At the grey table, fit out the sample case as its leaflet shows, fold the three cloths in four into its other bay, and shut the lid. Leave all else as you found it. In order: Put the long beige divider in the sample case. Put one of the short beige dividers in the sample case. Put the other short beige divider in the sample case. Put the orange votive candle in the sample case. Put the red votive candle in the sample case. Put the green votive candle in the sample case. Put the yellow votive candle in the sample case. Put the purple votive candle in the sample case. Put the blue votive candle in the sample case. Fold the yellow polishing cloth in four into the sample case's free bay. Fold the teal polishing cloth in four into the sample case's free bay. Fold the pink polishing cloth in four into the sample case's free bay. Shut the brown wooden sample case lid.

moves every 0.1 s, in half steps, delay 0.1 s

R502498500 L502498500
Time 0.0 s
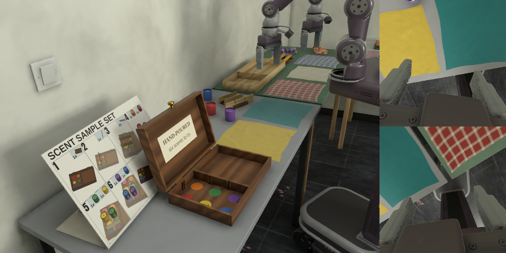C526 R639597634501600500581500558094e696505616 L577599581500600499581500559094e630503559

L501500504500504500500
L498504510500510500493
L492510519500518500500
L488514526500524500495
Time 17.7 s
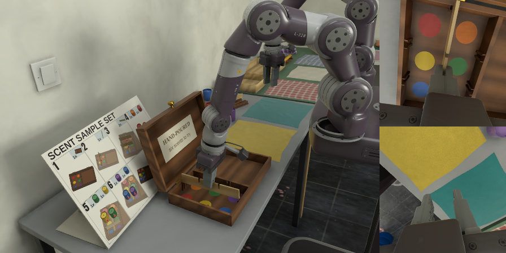C526 R575613561500600500449500586033e618506537 L505650445488599507552500586003e541530442

L502506500
L502506500500500502500
L502506500
hold
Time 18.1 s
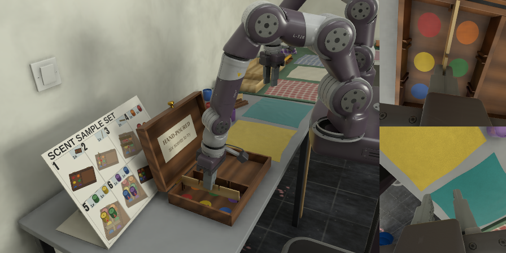C526 R575613561500600500449500586033e618506537 L505652445488599507552500586003e540531442

hold
hold
L502504498
L502510498
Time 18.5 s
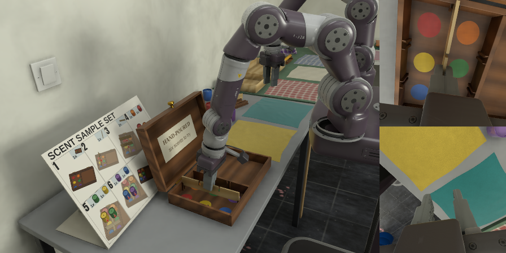C526 R575613561500600500449500586033e618506537 L505653445488599507552500586003e540532442

L502512498502500502500
L502512500
L502512500
L504512501
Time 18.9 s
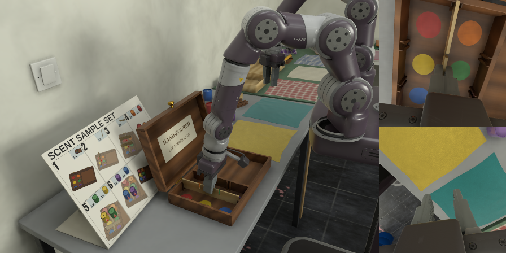C526 R576613561500600500449500586033e618506537 L505656445487599508552500586003e540535441

L502512498502500502500
L502510498
hold
hold
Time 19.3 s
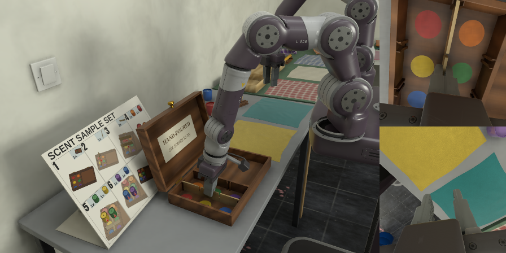C526 R576613561500600500449500586033e618506537 L505658445486599508552500586003e541537441

hold
L502500500500500500523
hold
hold
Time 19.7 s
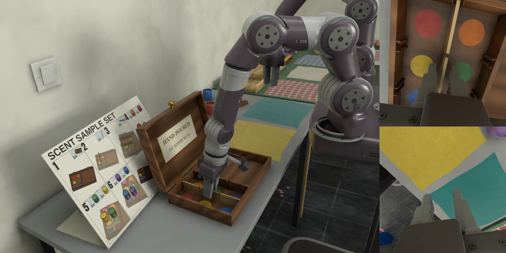C526 R575613561500600500449500586033e618506537 L506658445486599508552500586026e541537441

hold
L502490500
L504476499
L507456497500502500505
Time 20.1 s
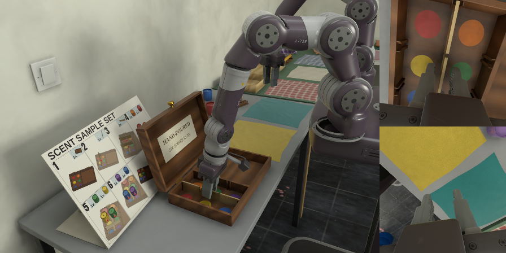C526 R575613561500600500449500586033e618506537 L505657445486599508552500586026e541536441

L511438498498502498500
L517422506495508493500
L527416516493516486500
L533420526489524483500
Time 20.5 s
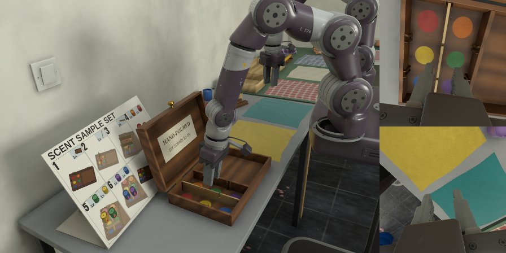C526 R575613561500600500449500586033e618506537 L508643446489599507555500583031e545526442

L536434532487530485500
L535452538490534490500
L535470546493536492500
L532484550497536495500
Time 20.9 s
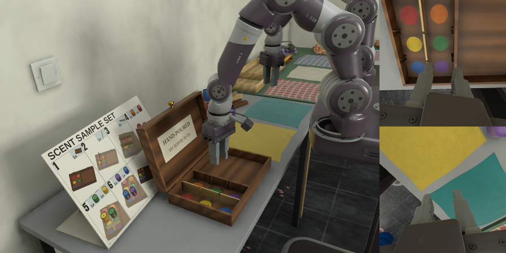C526 R576613561500600500449500586033e618506537 L515631453499600500572501570031e553516447

L532492552500538498500
L532496552502538500500
L532494552502538500500
L532494552500536500500
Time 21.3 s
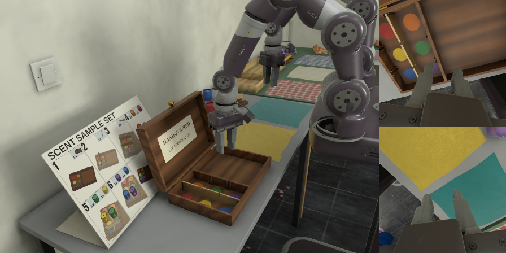C526 R575613561500600500449500586033e618506537 L521630463499600500588501548031e557514453

L532494552500536498500
L530496551500538498500
L530494551502538500500
L532494552502538500500
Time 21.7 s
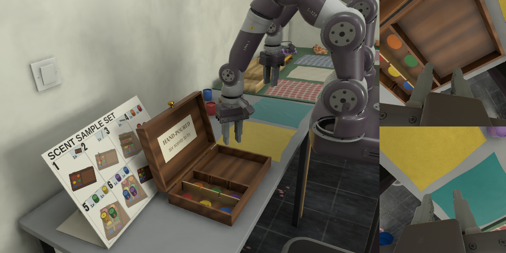C526 R575613562500600500449500586033e618506537 L527628475500600499598500520031e562513459

L532494552502538500500
L532496552502538498500
L532496552500536498500
L532494552500536500500
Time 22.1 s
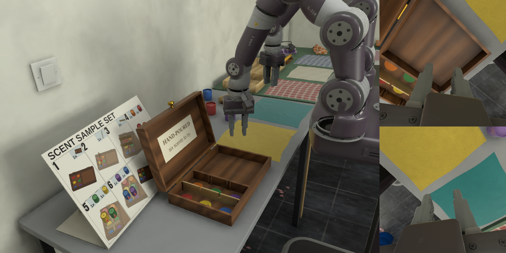C526 R576613562500600500449500586033e618506537 L533628486500600499600500493031e565512464

L530494551502538500500
L530494551502538498500
L530494551502536498500
L529494547502534500500
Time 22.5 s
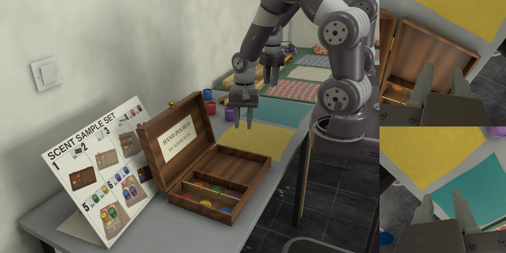C526 R576613562500600500449500586033e618506537 L539627497500600500594500467031e568512469

L528496543500532500500
L523496538500528498500
L520496531502522498500
L515496524502516500500
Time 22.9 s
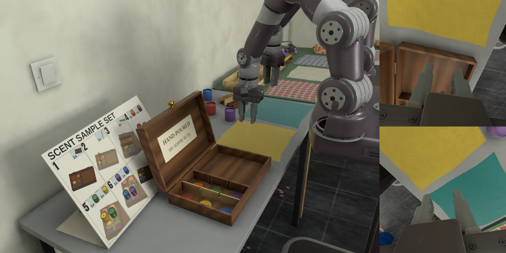C526 R576613562500600500449500586033e618506537 L543626505500600499587500450031e570513472

L511498517502512500500
L508498510500508500500
hold
hold
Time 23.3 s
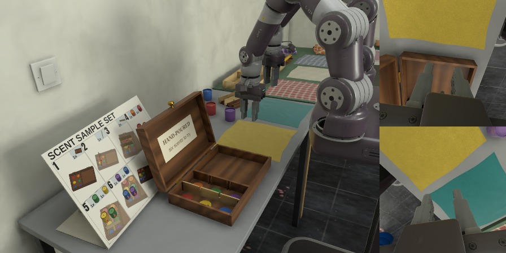C526 R576613562500600500449500586033e618506537 L545626508500600500582500443031e571513474

hold
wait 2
L501500496
hold
hold
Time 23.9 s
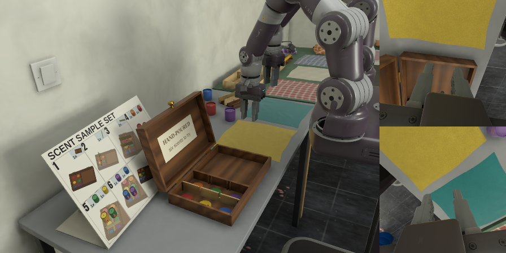C526 R576613562500600500449500586033e618506537 L545626508500600500582500443031e571513474

hold
B503498499
B510494495
B521487489
B531480484
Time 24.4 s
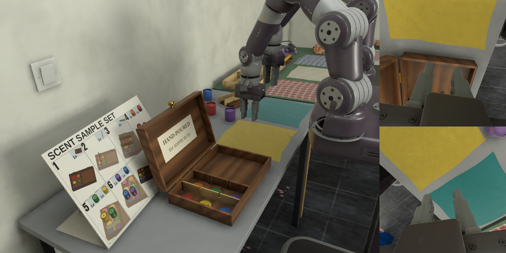C526 R576613563500600500450500586033e617506539 L545626509500600500582500443031e570513476

B541474479
B548469475
B553466473
B554464472
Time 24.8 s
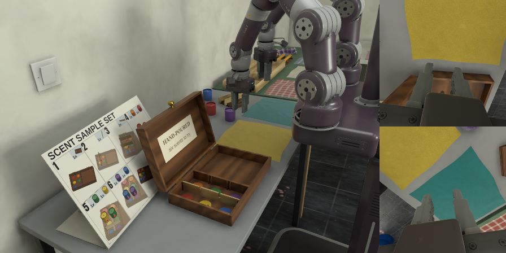C526 R571613587500600500456500590033e611506563 L537626535500600500578500438031e559513503

B554464472
B552466473
B547470476
B539475479
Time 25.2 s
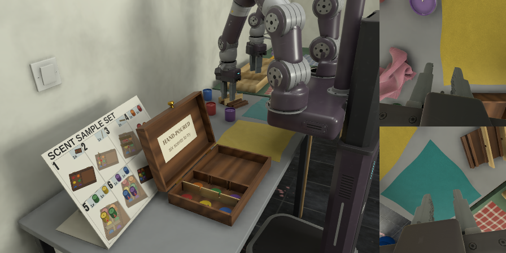C526 R568613612500600499462501593033e607506582 L530626563500600500574500432031e552513526

B530480484
B520487489
B509494495
hold
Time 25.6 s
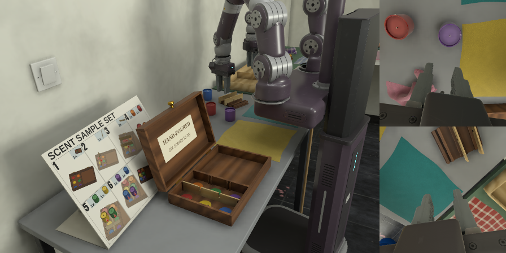C526 R568614630500600499467501594033e605505598 L528626583500600499570500428031e547513544

hold
hold
hold
hold
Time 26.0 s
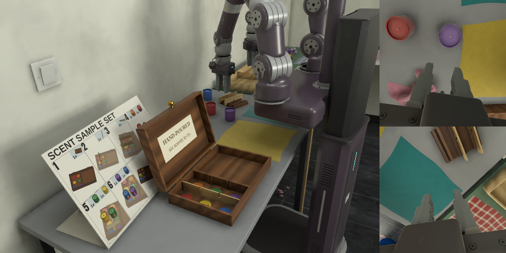C526 R568613629500600500467500594033e605505598 L528626582500600500570500428031e547513544

hold
hold
L501498496
hold
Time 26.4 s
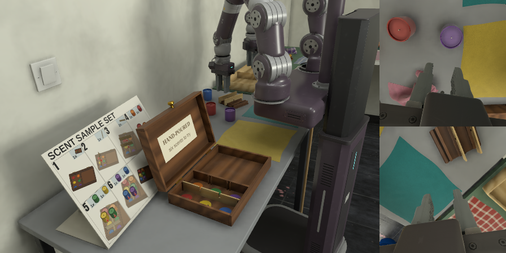C526 R568613630500600500467500594033e605506598 L528626583500600500570500428031e547513545

hold
R492510507500496500500
R481522514500492500500
R468536524500488500500
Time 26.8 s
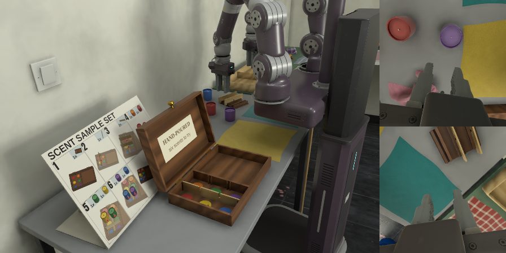C526 R568614630500600500466500594033e604506599 L528626583500600500570500428031e547513545

R458546532502484500500
R451554538502482500500
R446560543502480500500
R445564545502478502500
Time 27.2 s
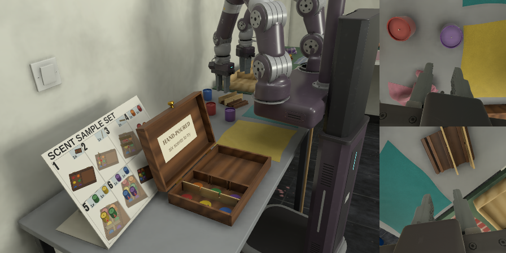C526 R559624637501600499456501590033e594513607 L528626583500600500570500428031e547513545

R448564544502478502500
R453566539502482502500
R460570532502486502500
R473570521502490502500
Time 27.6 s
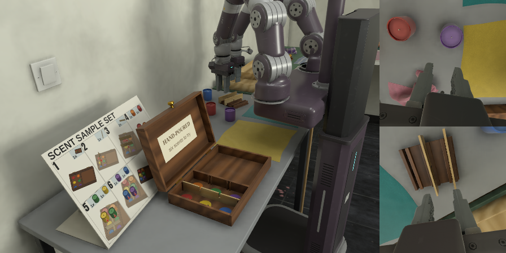C526 R548638646501600499443501582033e582526617 L528626583500600500570500428031e547513544

R486566509
R495558503502498500500
R500548500
R500536498
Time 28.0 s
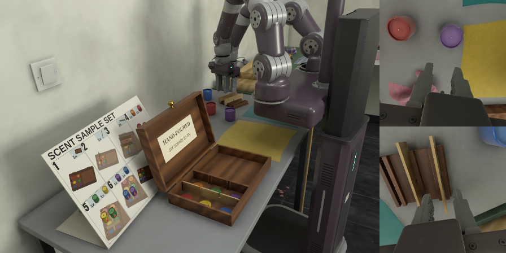C526 R545652649501600499440501580033e575537623 L528626583500600500570500428031e547513544

R500526498
hold
R502502498
R502498498
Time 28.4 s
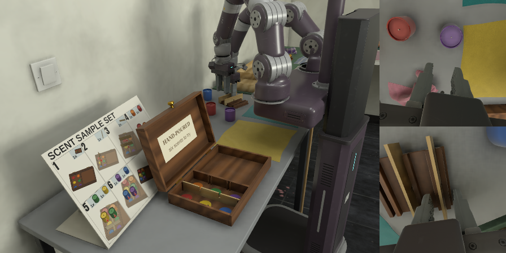C526 R544658649500600500439500580033e574542624 L528626583500600500570500428031e547513544

R502498498500500500467
hold
hold
hold
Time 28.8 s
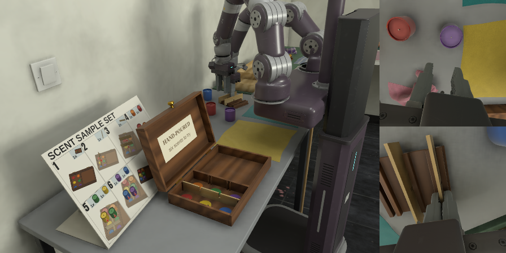C526 R545658649500600500439500580003e574542624 L528626583500600500570500428031e547513544

hold
R500498498
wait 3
R500486498
R500470498
R500450498
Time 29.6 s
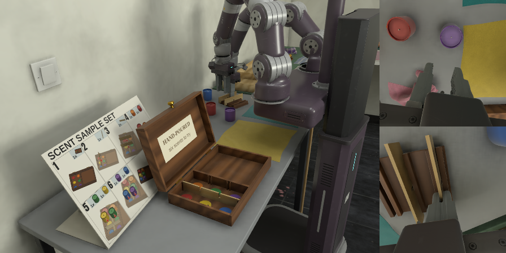C526 R545657649500600500439500580003e574541624 L528626583500600500570500428031e547513544

R504436499
R513422497
R529422490
R555446481500498500500
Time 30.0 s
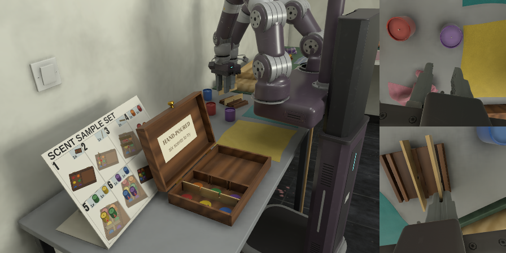C526 R546643649500600500439500580003e581529619 L528626583500600500570500428031e547513544

R581474475500496500500 L502498500
R594490473500496500500 L507502514
R594494473498496498500 L512508531500502500500
R592496473498496498500 L515514552500506500500
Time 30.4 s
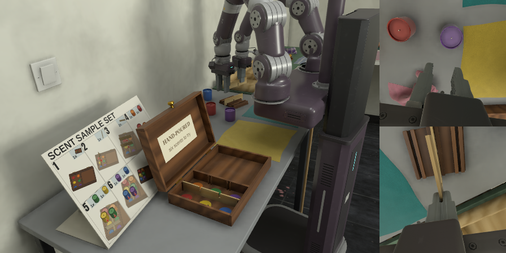C526 R562637644499600500438499578003e591520616 L528627585500600500570500428031e547515547

R590496472500496498500 L518518567500506500500
R583496475500496498500 L524520579502506500500
R572496479 L527522586502506500500
R561496481498498498500 L528524590502508498500
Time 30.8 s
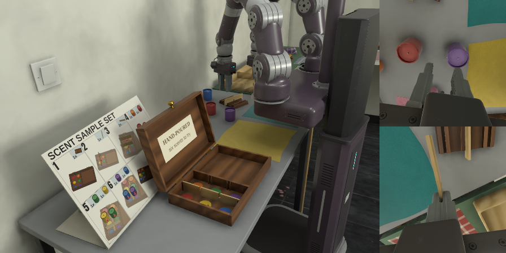C526 R580636639499600500436499576003e600516614 L532631600500600499567500426031e548522558

R548496484500498498500 L527524592502508498500
R537498488500498498500 L527524594502506500500
R527498489500498500500 L526526589502506500500
R516498493 L525536581502506498500
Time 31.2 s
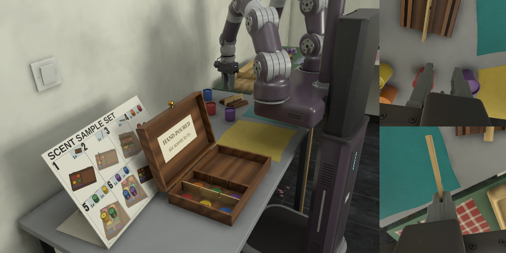C526 R589636636500600500435500576003e605514613 L538636619500600499563499422031e550534571

L522548570502506498500
L513558546
L506564522504502501500
L503558505
